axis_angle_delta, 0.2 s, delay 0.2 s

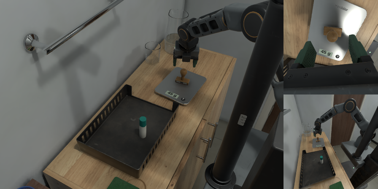R 387 461 138, 25 10 -96, 39 -92 0, 73. Camera -530 173 821, 64 35 -68, 48 -88 0

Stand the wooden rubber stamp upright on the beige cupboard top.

position: 0.6 0.0 0.7; rotation: -0.30 0.52 0.80 17.3
